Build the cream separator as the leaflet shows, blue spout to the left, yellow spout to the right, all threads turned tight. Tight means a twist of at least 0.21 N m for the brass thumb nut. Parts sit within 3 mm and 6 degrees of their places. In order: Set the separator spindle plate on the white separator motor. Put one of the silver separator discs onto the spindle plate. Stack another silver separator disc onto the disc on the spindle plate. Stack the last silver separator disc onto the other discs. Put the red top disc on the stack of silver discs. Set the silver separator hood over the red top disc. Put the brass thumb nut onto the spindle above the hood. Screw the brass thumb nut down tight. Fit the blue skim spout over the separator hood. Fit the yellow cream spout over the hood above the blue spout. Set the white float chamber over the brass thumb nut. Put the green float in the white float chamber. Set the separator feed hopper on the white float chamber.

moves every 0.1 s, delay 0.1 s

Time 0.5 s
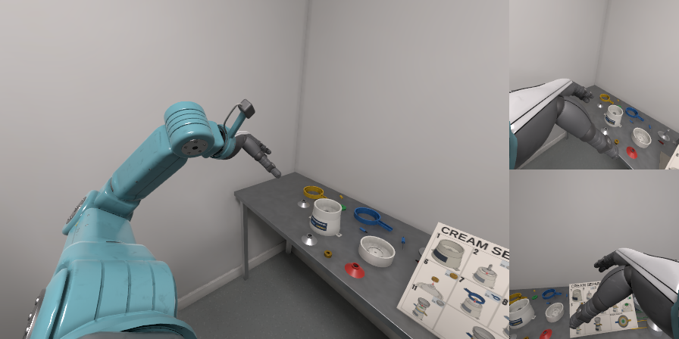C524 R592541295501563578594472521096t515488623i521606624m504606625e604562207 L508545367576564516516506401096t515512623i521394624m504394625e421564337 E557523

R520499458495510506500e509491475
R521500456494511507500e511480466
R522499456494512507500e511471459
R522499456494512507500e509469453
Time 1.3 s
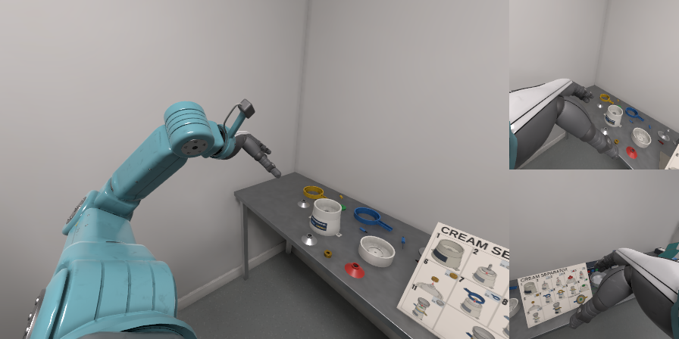C523 R610541257511575565599492492096t515488623i521606624m504606625e610545175 L508545367576563516516506401096t515512623i521394624m504394625e421564337 E557523

R516500467497508506500e492488466
R513500474498506505500e493494478
R508500484498504503500e497500488
R504500494499502501500e499500497
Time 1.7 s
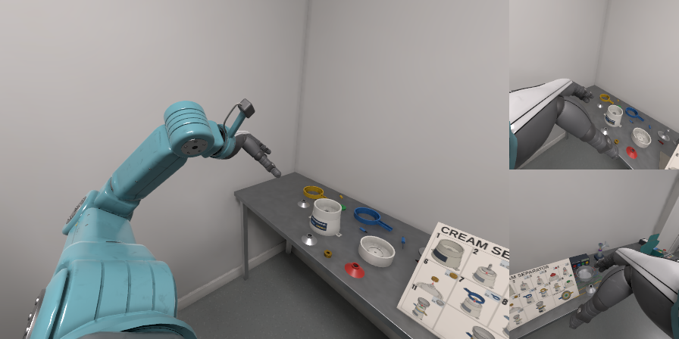C523 R617541244512578561598500481096t515488623i521606624m504606625e607539160 L508544367576563516516506401096t515512623i521394624m504394625e421564337 E557523

hold
hold
R499500500
B503499501
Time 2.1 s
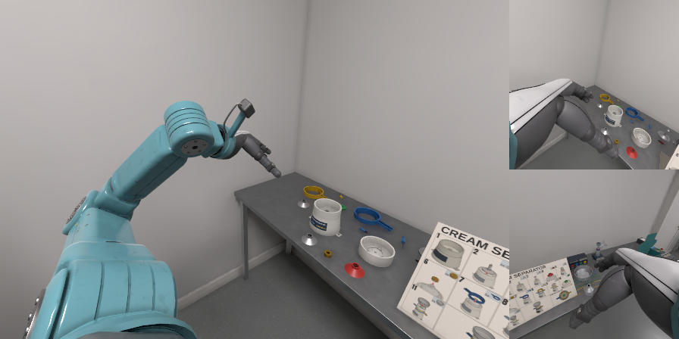C523 R618541244512579560598500480096t515488623i521606624m504606625e606539159 L508545367576564516516506401096t515512623i521394624m504394625e421564337 E557523

B510498505
B519495509
B529493513
B538491517
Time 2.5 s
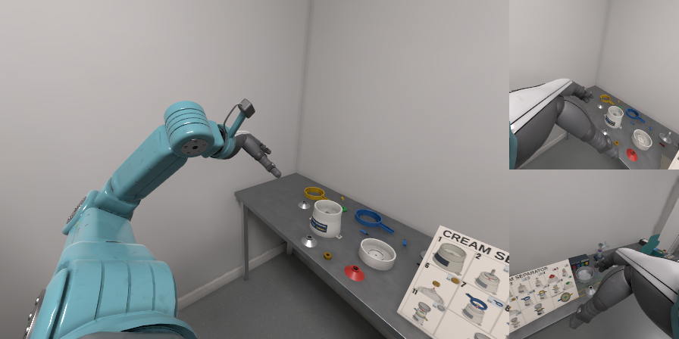C523 R617541243513579561598500480096t515488623i521606624m504606625e605539158 L508544367576563516516506401096t515512623i521394624m504394625e421564337 E557523

B546489521
B552488524
B557487526
B561486528
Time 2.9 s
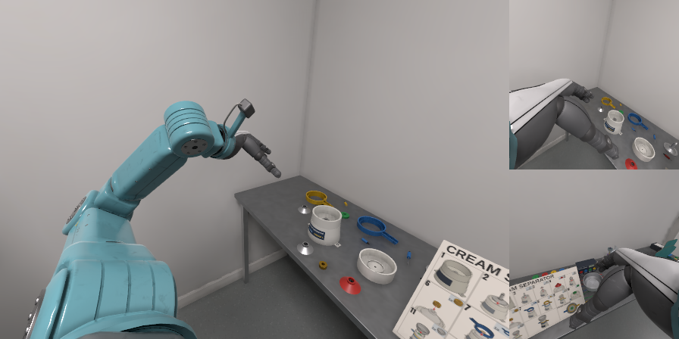C523 R617541243512579560598500480096t515488623i521606624m504606625e603539157 L508544367576563516516506401096t515512623i521394624m504394625e419564337 E557523

B563486529
B564486529
B564486529
B561486529
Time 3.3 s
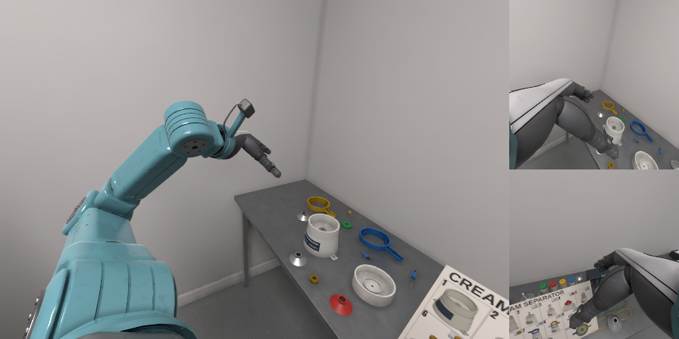C523 R617541244512579560598500480096t515488623i521606624m504606625e602539156 L508544367576563516516506401096t515512623i521394624m504394625e419564337 E557523

B557487527
B552488524
B546489521
B539491518
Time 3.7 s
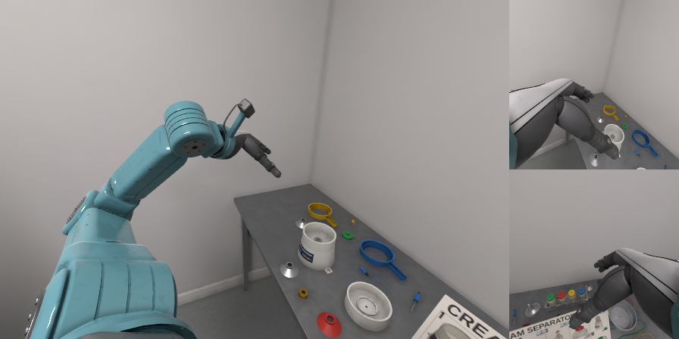C524 R617541244512579560598500480096t515488623i521606624m504606625e603539157 L508545367575564516516506401096t515512623i521394624m504394625e419564337 E557523

B531493514
B522495510
B512497506
hold
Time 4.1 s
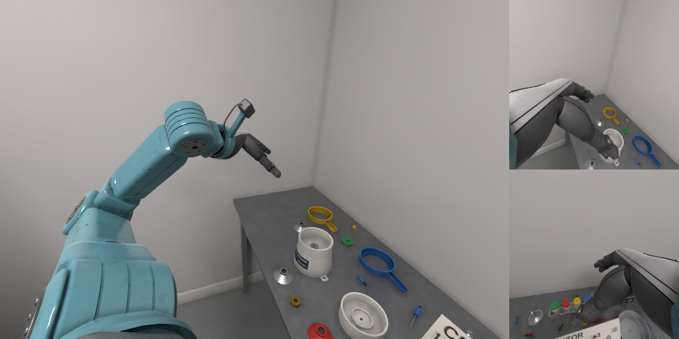C524 R617541244512579560598500480096t515488623i521606624m504606625e605539158 L508545367575564516516506401096t515512623i521394624m504394625e420564337 E557523

hold
hold
hold
hold
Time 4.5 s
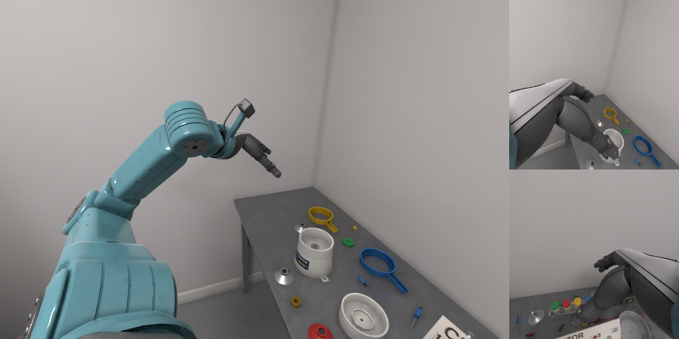C523 R617541243512579560598500480096t515488623i521606624m504606625e607539159 L508544367576563516516506401096t515512623i521394624m504394625e421564337 E557523

R500501500 L500501500
R500505500e503510504 L500505500e505509502
R501512500e505521508 L501512500e509520505
R502519501e507529510 L502518501e512528505
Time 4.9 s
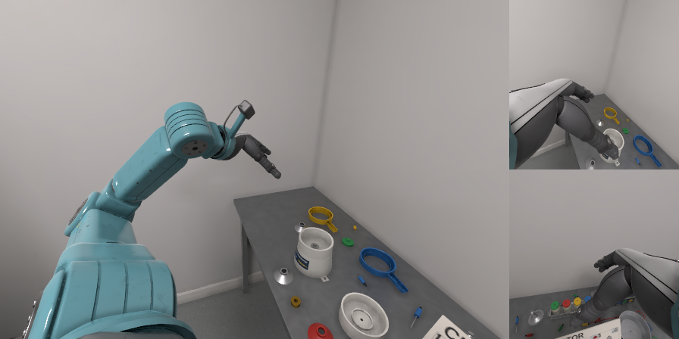C523 R617541243512579561598500480096t515488623i521606624m504606625e607539159 L508545367576563516516506401096t515512623i521394624m504394625e422565337 E557523

R501523501e507532510 L501523501e511532504
R500527501e507534509 L500526500e511536502
R500527500e507533508 L500527500e511535503
R501524500e506530508 L501524501e511532504
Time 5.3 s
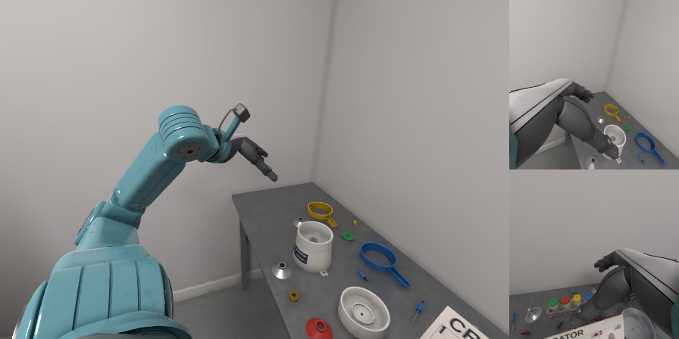C523 R615543242512579560598500480096t515488623i521606624m504606625e607544161 L506546366576563516516506401096t515512623i521394624m504394625e424569337 E557523

R501524500e506528508 L500524501499500501500e511531504
R500522501e506525506 L500523500e510529504
R500521500500500501500e505520503 L502523501e507525503
R500521500e505518502 L504525503499500501500e505522503
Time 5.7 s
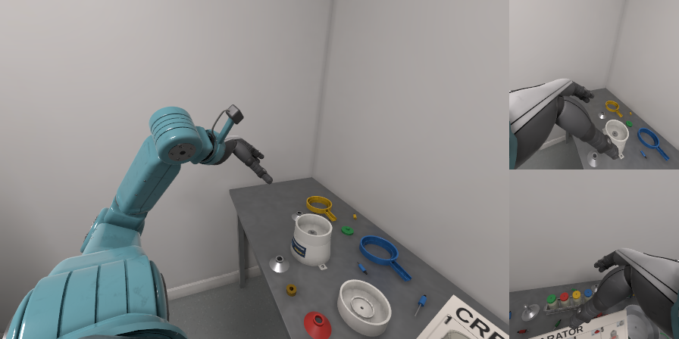C523 R612543240512579561598500480096t515488623i521606624m504606625e607547162 L503547364575564516516506401096t515512623i521394624m504394625e425573337 E557523

R500521500e505518501 L506527504499500502500e505522504
R500523500e505518500 L507529504499500502500e505523503
R500522500e505518500 L507528504499500502500e505522503
R499521499e505516500 L507528504499500502500e504521503
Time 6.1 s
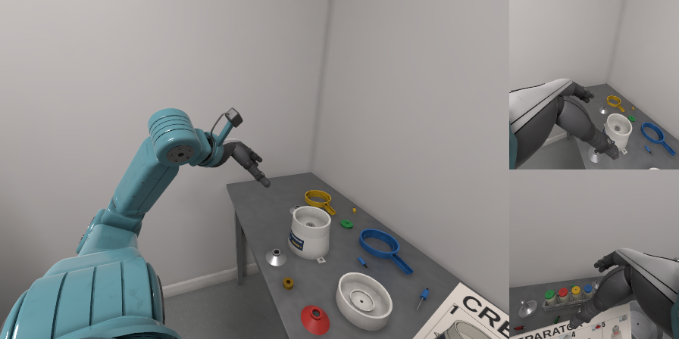C523 R609543238512579560598501480096t515488623i521606624m504606625e605545160 L502549363573566515516504401096t515512623i521394624m504394625e424573336 E557523

R499519499e505515500 L506527504499500502500e505520504
R499515500e506514502 L505523504499500502500e506518506
R499509500500500499500e504509503 L504514503499500501500e505512505
R499503499 L502506501
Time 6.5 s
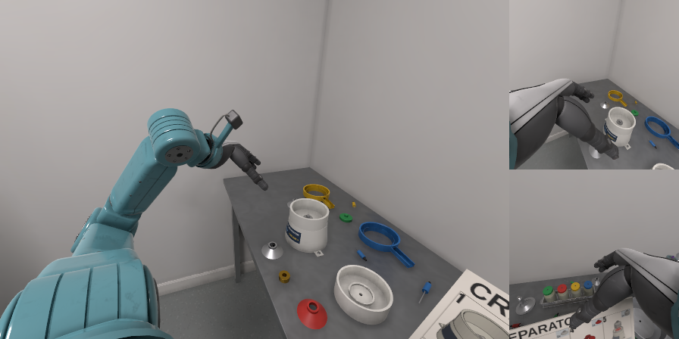C524 R605541235512579560598500480096t515488623i521606624m504606625e604542158 L501550363571569514516503401096t515512623i521394624m504394625e422572335 E557523

hold
L499501499
hold
hold
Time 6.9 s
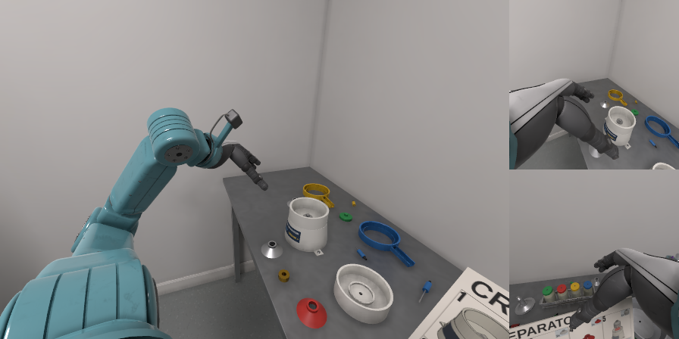C523 R605540235513579561598500480096t515488623i521606624m504606625e604542158 L501550363571569514516503401096t515512623i521394624m504394625e423573336 E557523

E498500
E483504
E455510
E421518
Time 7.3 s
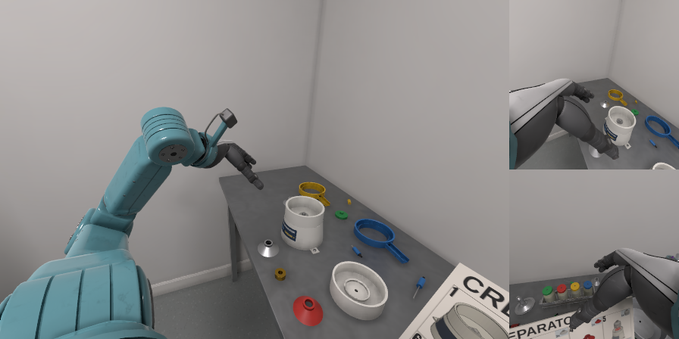C524 R604540239510579561599500484096t515488623i521606624m504606625e607542162 L496550362571569516520503402096t515512623i521394624m504394625e419573333 E555524

E392524
E375528
E373529
E386526
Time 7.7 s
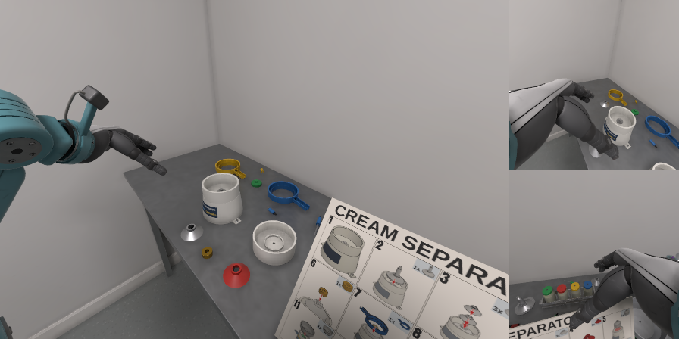C530 R589538285482579559595500530096t515488623i521606624m504606625e626540218 L437548346556569547562503421096t515512623i521394624m504394625e381571285 E528530

E412520
E447512
hold
hold
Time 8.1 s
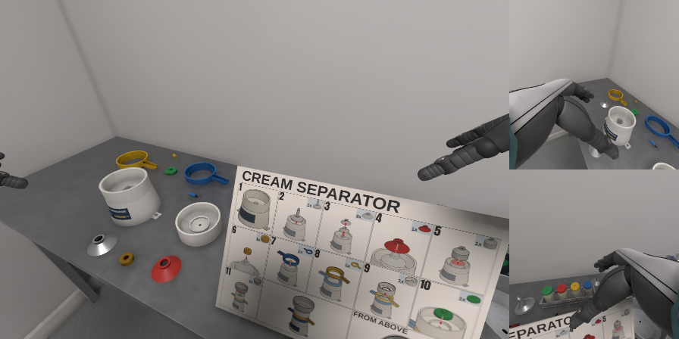C535 R563537314462579548578500563096t515488623i521606624m504606625e622538264 L399546316535569563586503449096t515512623i521394624m504394625e369569239 E507535

hold
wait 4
Li499500500m500507500
Li497500500m500533494
Li495500500m501555473
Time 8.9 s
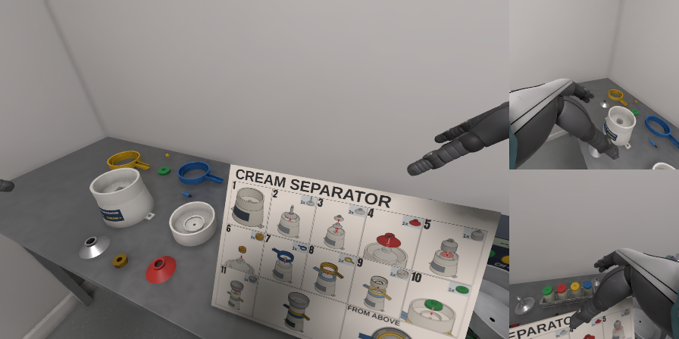C535 R562537315461579548577500564096t515488623i521606624m504606625e622538266 L398546314534569564587503450096t515512623i521394624m504395625e369569236 E506535

Li495500500m502550457
Lm502527461
Lm501508478
Lm500502492
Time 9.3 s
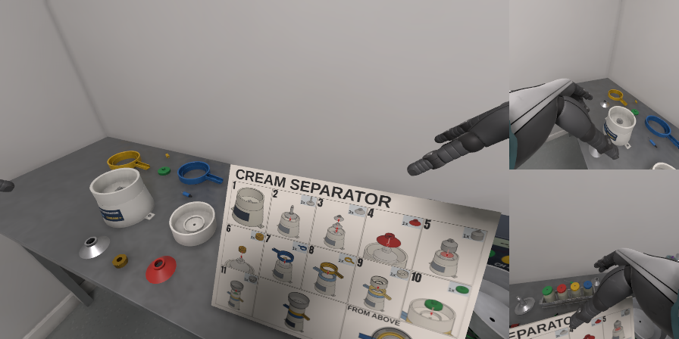C535 R562537315461579548577500564096t515488623i521606624m504606625e622538266 L398546314534569564587503450072t515512623i516395624m506455585e369569236 E506535

Lm500501494
hold
hold
hold
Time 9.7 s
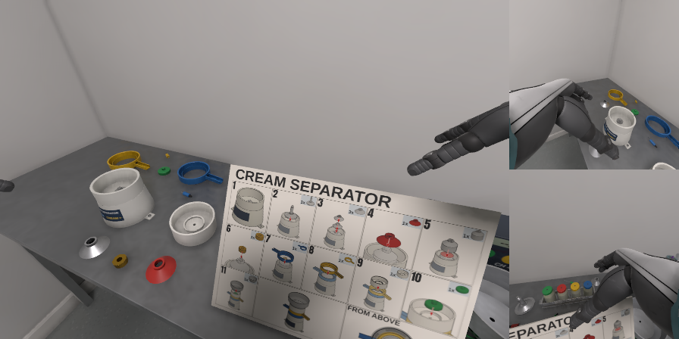C535 R562537315461579548577500564096t515488623i521606624m504606625e622538266 L398546314534569564587503450072t515512623i515395624m506456575e369569236 E506535

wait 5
Le501503505
Le503507511
Le505510514
Le507511516
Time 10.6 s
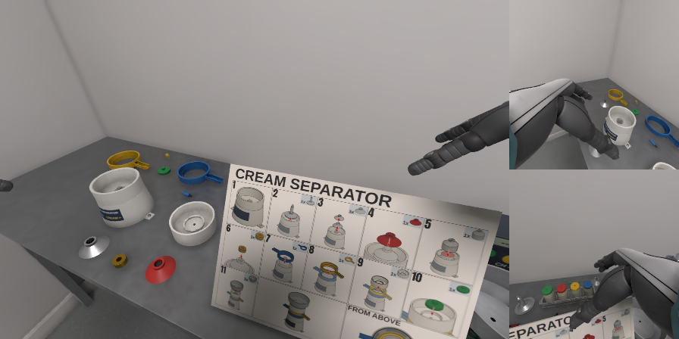C535 R562536315461579548577500564096t515488623i521606624m504606625e621538266 L398546314534569564587503450071t515512623i515395624m506457574e370570238 E506535

Le507511516
Le508510517
L501500502t500497501i500508502e507508516
L510502508499504500500t500492502i500514502e501500508
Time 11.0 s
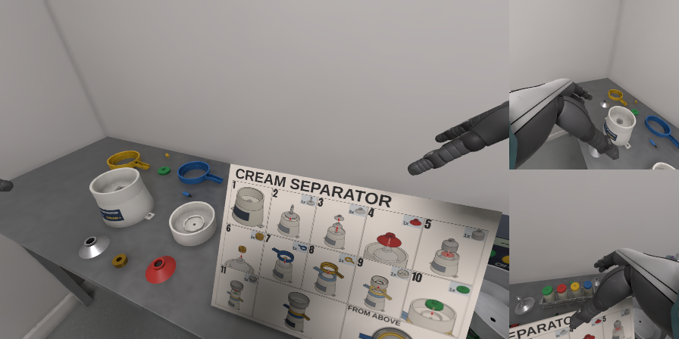C535 R562536315461579548577500564096t515488623i521606624m504606625e621538266 L398546314534569564587503450071t515512623i515395624m506457574e373575245 E506535

L521505515499508500500t500489501i500516501
L531507523499511501500t500488501i500512500
L539508529499514501500t500490500i500510500
L543510531498515501500t500490500i500512500
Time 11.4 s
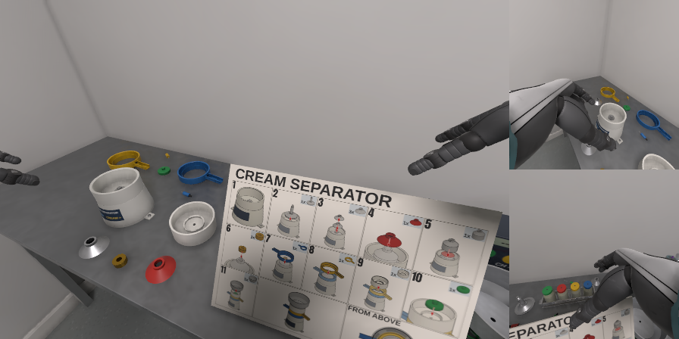C535 R562536315461579548577500564096t515488623i521606624m504606625e621538266 L406548320540570559581503442051t515501625i515412625m506457574e372573248 E506535

L542511530499515500500t500490500i500511500
L535511525499513500500t500490500i500510500
L527509520500510500500t500491500
L523508517500508500500t500491500e499481509
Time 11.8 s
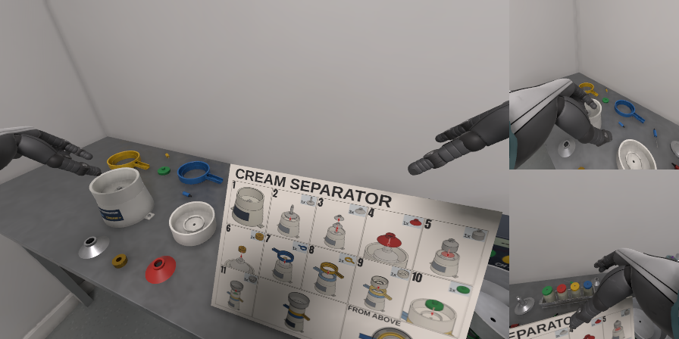C535 R562536315461579548577500564096t515488623i521606624m504606625e621538266 L423553332550572548567502426033t515489625i515425626m506457574e368558251 E506535

L525509519500509500500t500496500
L533512526499512500500t500496499i500508498
L540517530499515501500t500499500i500501500
L543519530499516501500t500497500i500502500
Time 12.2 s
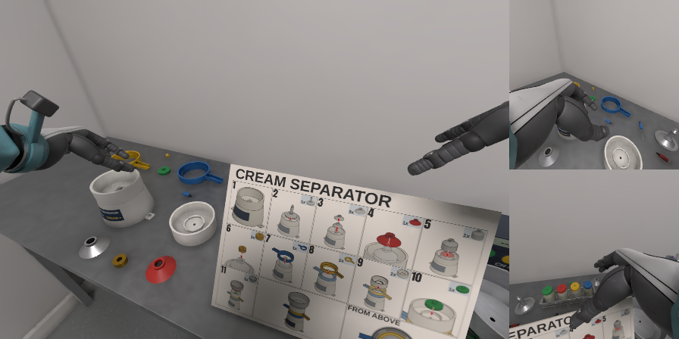C535 R562536315461579548577500564096t515488623i521606624m504606625e621538266 L435557341556573539556501417023t515481625i515430625m506457574e372559261 E506535

L542519530499515501500t500490498i501507498m500500498
L541520530500515501500t500497500i500498500m500500501
L541521530500515501500m500500501
L540522530500515501500
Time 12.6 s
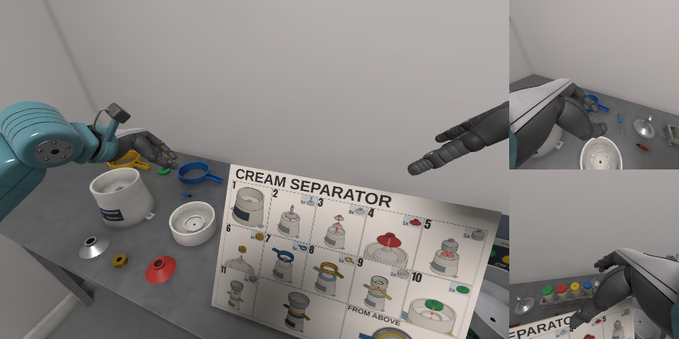C535 R562536315461579548577500564096t515488623i521606624m504606625e621538266 L453565354562575524535501406014t515475624i516434624m506457573e385570278 E506535

L540523530500515501500
L540524530499515501500
L539524529499515501500
L539525528500514501500
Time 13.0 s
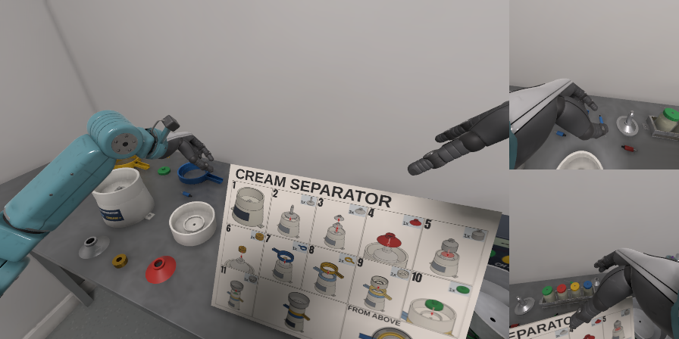C535 R562536315461579548577500564096t515488623i521606624m504606625e621538266 L471575366564576508512500401019t515477625i516429625m506457574e400574290 E506535

L539527527501514501500
L537528524500514501500
L532526520500512501500
L524522513500508501500
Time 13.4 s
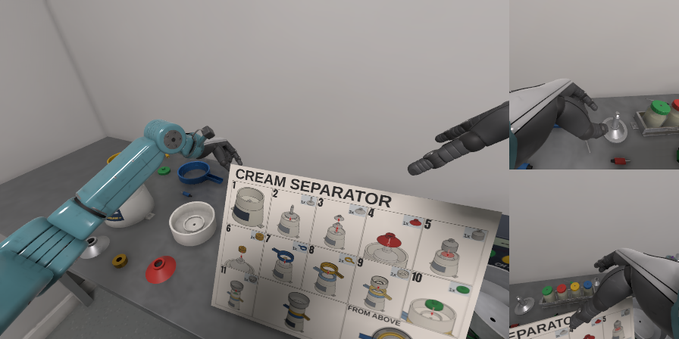C535 R562536315461579548577500564096t515488623i521606624m504606625e621538266 L488586377563578493490499401019t515477625i516429625m506457574e417574299 E506535

L516517506500504500500
L507509502
hold
hold
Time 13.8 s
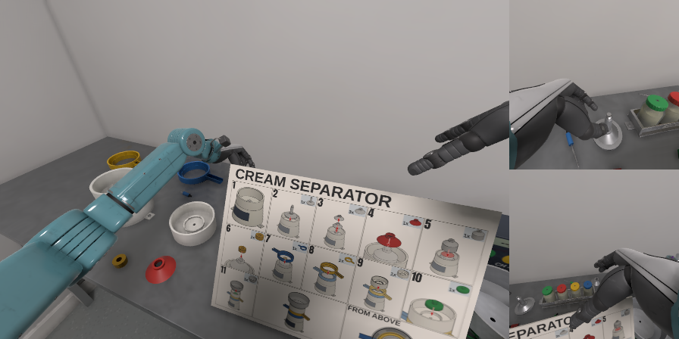C535 R562536315461579548577500564096t515488623i521606624m504606625e621538266 L496593381561578488481499402019t515477625i516429625m506457574e426574301 E506535

hold
hold
L506509501501500500500
L513518502
L515520501
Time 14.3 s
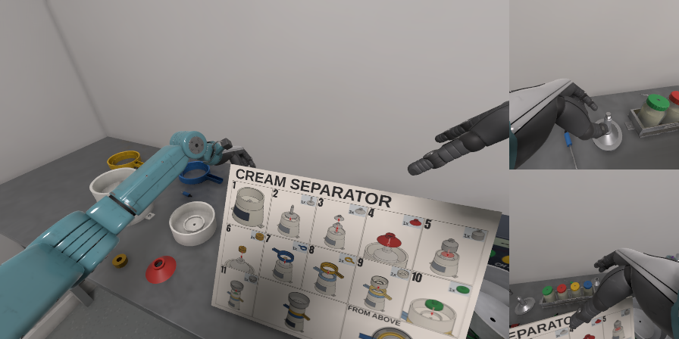C535 R562536315461579548577500564096t515488623i521606624m504606625e622538266 L498596381561578488481500402019t515477625i516429625m506457574e427575301 E506535

L513517499
L509513498
L506508498
L503503499
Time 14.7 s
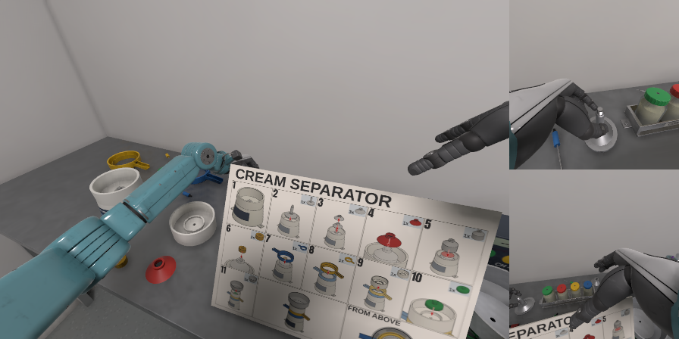C535 R562536315461579548577500564096t515488623i521606624m504606625e621538266 L502603381561578488481500402019t515477625i516429625m506457574e431577301 E506535

L501501500
hold
Lt500496500i500502500
Lt500494500i500504500
Lt500494500i500504500
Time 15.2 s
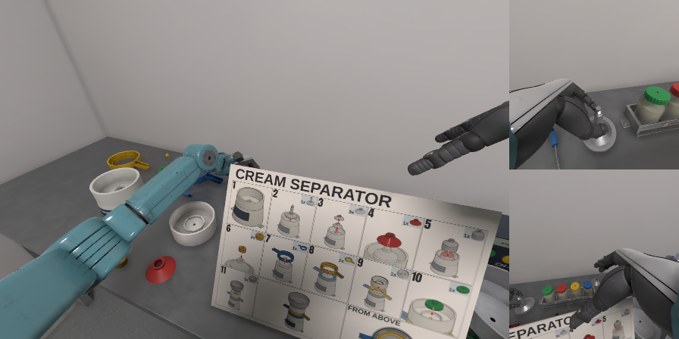C535 R562536315461579548577500564096t515488623i521606624m504606625e621538266 L503603381561578489482500402018t515477625i516429625m506457574e432578301 E506535

Lt500495500i500505500
Lt500495500i500505500
Lt500496500i500505500
Lt500495500i499500500
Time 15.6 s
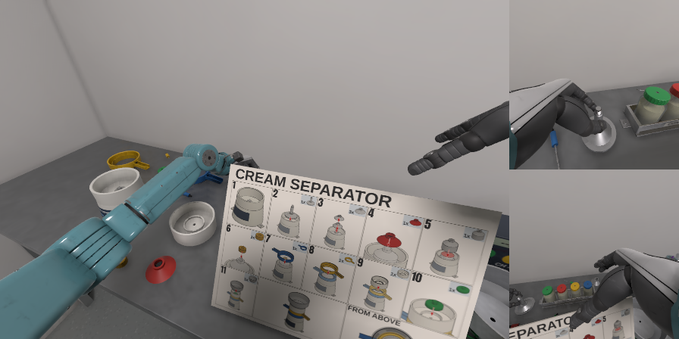C535 R562536315461579548577500564096t515488623i521606624m504606625e621538266 L503603381561578489482500402009t515470625i516434626m506457574e432578301 E506535

Lt500495500
Lt500499500i500501500
Lt500495498i501508498m500500499
Lt501490496i502513496m500500497
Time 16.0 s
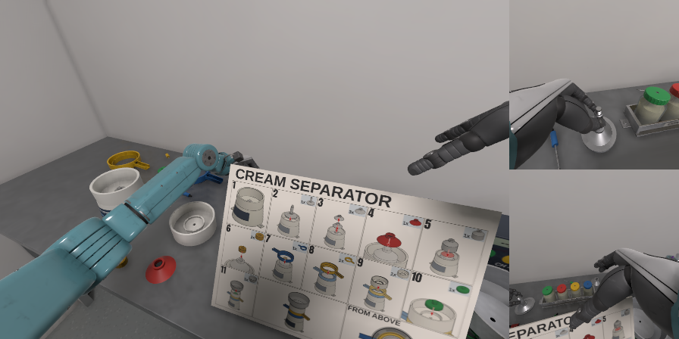C535 R562536315461579548577500564096t515488623i521606624m504606625e621538266 L503603381561578489482500402005t516466625i515434626m506457574e432578301 E506535

hold
Lt501489496m500500497
Lm500500497
Li502511497m500500497
Lt501488496m500500497
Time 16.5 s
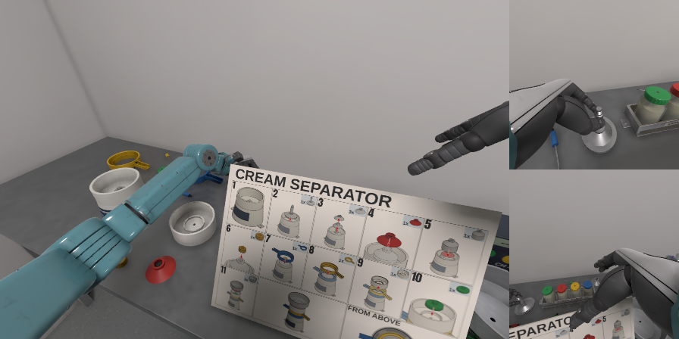C535 R562536315461579548577500564096t515488623i521606624m504606625e621538266 L503603381561578489482500402003t516465624i516437625m506457570e432578301 E506535

Lm500500497
L499497500i501512496m500500497
L497487500t501488496i501513496m500500497
L493476499500498500500m500500497
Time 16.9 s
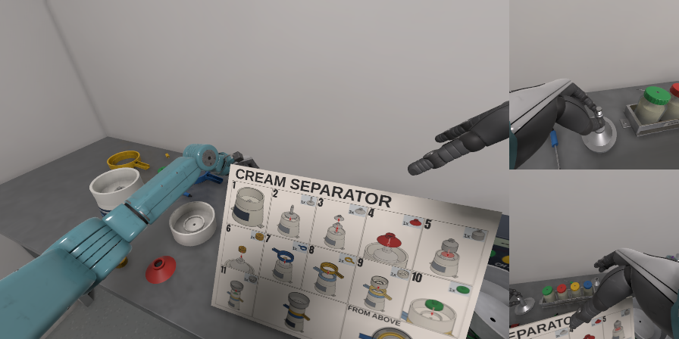C535 R562536315461579548577500564096t515488623i521606624m504606625e621538266 L503603381561578488482500402003t515465624i516437625m506456566e432578301 E506535

L482471497500492500500t502487496m500499498
L471472494500486500500t502486496i502514496m500499498
L463475493500483500500t502485495m500499499
L461476493500482500500i502515495
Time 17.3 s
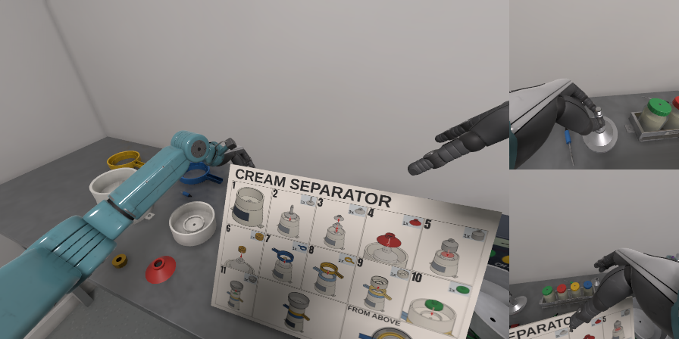C535 R562536315461579548577500564096t515488623i521606624m504606625e621538266 L495592380562578496493500400003t515465624i515437625m506456563e424576300 E506535

L461479494500482500500t502486495
L461480494500482500500
L460481493500482500500
L459483493500482500500
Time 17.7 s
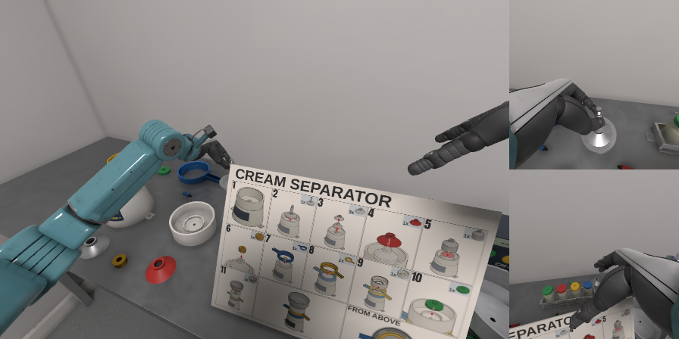C535 R562536315461579548577500564096t515488623i521606624m504606625e621538266 L478583377561578513520501402003t515465624i515437625m506455563e412577295 E506535

L459484493500482500500
L459485493499482500500e480493492
L459486493499482500500e481492492
L458487494500482500500e483493492
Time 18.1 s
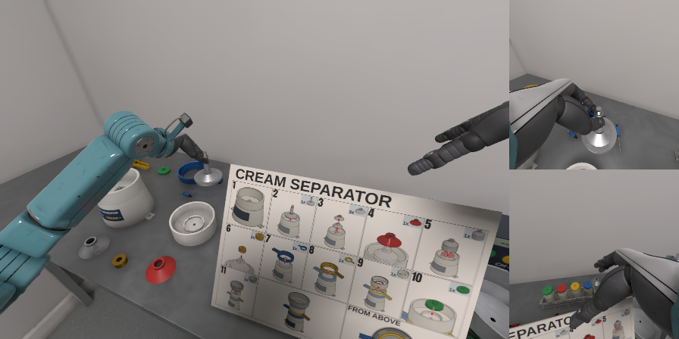C535 R562536315461579548577500564096t515488623i521606624m504606625e621538266 L460576374555578529546500411003t515465624i515437625m506455563e402575291 E506535

L458489493500482500500e484494491
L458489493500482501500
L458490493500482501500
L458492494500481500500
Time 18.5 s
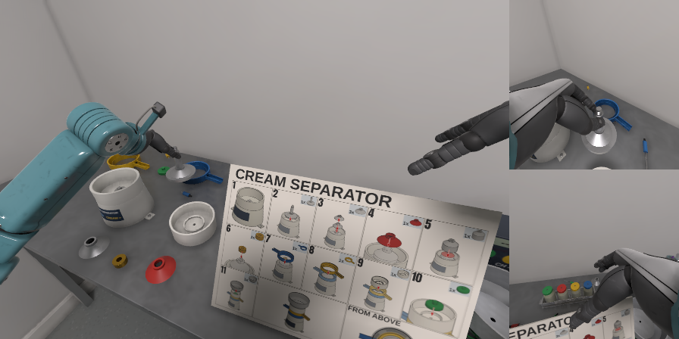C535 R562536315461579548577500564096t515488623i521606624m504606625e621538266 L442571372545578543568501427003t515465624i515437625m506455563e395573287 E506535

L458493494500481500500
L458494494499482500500
L458494493499482500500e488492492
L458496493500482500500e488493492
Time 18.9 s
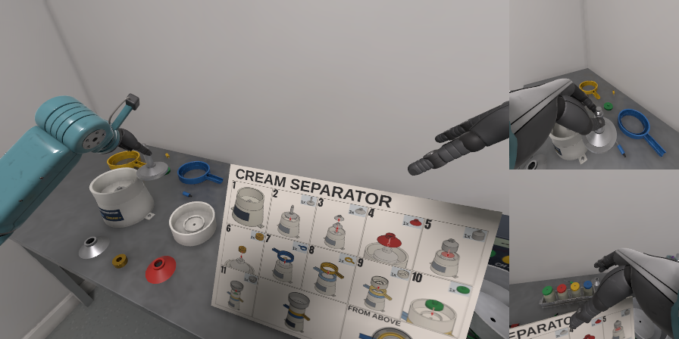C535 R562536315461579548577500564096t515488623i521606624m504606625e621538266 L423568369532578554586500448003t515465624i515437625m506455563e390571283 E506535

L458498494500482501500e490495492
L460501495500483501500e492497493
L468504495500486500500e493498493
L477507496500490500500
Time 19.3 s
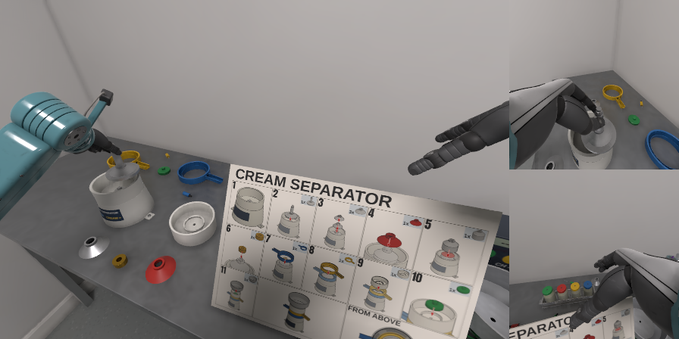C535 R562536315461579548577500564096t515488623i521606624m504606625e621538266 L404567367517578560596500473003t515465624i515437625m506455563e386568279 E506535

L488505498500495500500
L496501500500498501500
hold
L501499500500500500500
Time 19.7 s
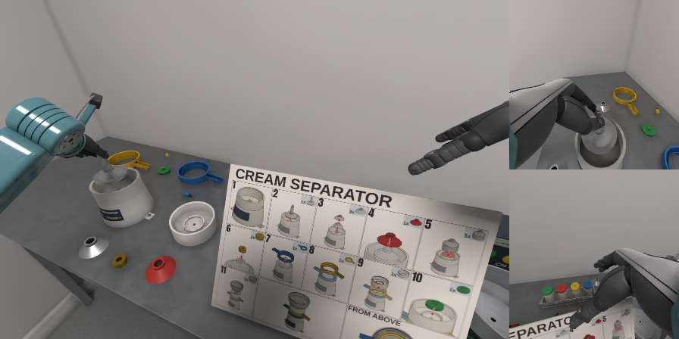C535 R562536315461579548577500564096t515488623i521606624m504606625e621538266 L398569366511578561598500482003t515465624i515437625m506455563e384569278 E506535

L501501500
L502509499501501500500
L504517499502501500500
L503521499
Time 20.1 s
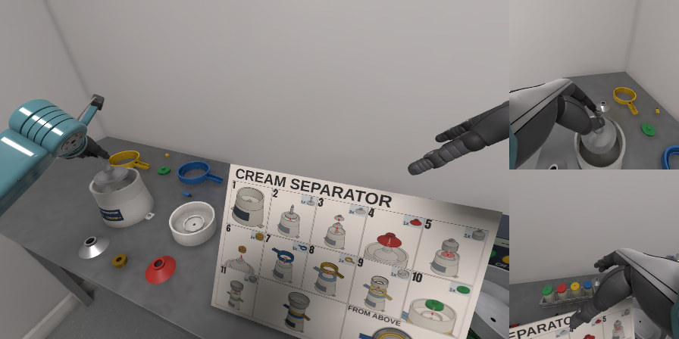C535 R562536315461579548577500564096t515488623i521606624m504606625e621538266 L398570366511578562598501482003t515465624i515437625m506455563e384569277 E506535

L501520500
L500515500
L500510500
L500506500t503486495
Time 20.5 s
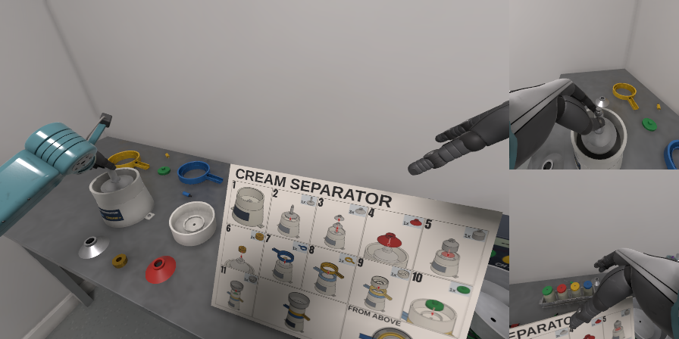C535 R562536315461579548577500564096t515488623i521606624m504606625e621538266 L399579366511577563598501481003t515465624i515437625m506455563e384573274 E506535

L500504500
hold
hold
L499502500500506500500
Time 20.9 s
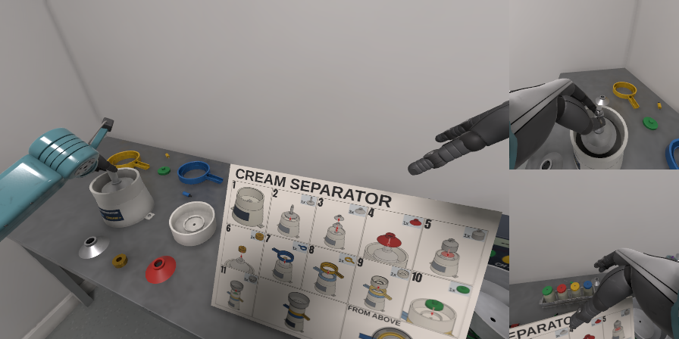C535 R562536315461579548577500564096t515488623i521606624m504606625e621538266 L399580366511577563598501481003t516465624i515438625m506455563e384574274 E506535

L499502500500513500500
L499502500500515500500
L499502501500515500500e485489483
L499502501500516500500
